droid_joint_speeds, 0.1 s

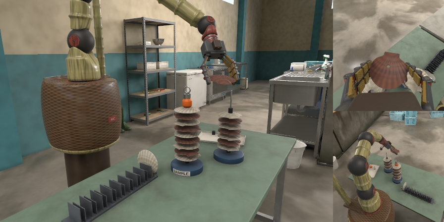R joints -17 6 65 55 -46 48 95, 728 62 380, 40 -44 -81, -74 -67 0, 103. Torso joints 371. Base. Camera 986 -879 490, -46 85 -24, 88 47 -2

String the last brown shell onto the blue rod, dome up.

[-0.44, 0.15, 0.17, -0.20, -0.52, 0.12, 0.56, 0.29, 0.000, 0.000, 0.000, 0.00]
